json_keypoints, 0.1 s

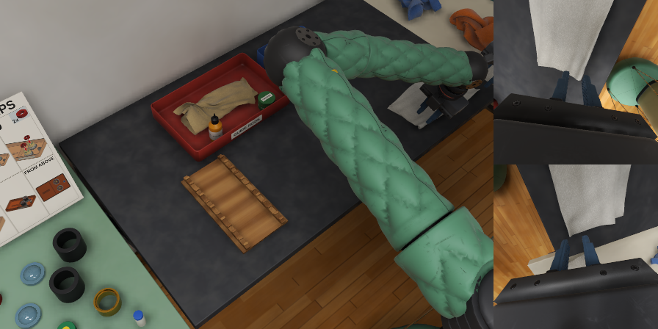R 511 -516 51, 25 0 -97, 97 0 25, 26. L 526 -276 52, 24 0 -97, -97 0 -24, 26. Base. Camera 106 683 1091, 46 -37 -81, -62 -78 0
{"right": {"points": [481.4, -516.5, 167.5, 489.1, -516.5, 45.6, 533.3, -516.2, 57.0]}, "left": {"points": [496.4, -276.4, 168.5, 503.6, -276.4, 46.6, 547.9, -276.5, 57.8]}, "base": [0.0, 0.0, 0.000]}

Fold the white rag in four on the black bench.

{"right": {"points": [484.8, -518.0, 176.0, 488.8, -517.6, 53.9, 533.4, -517.4, 63.9]}, "left": {"points": [497.6, -274.6, 176.8, 502.3, -275.2, 54.8, 546.8, -275.0, 65.0]}}
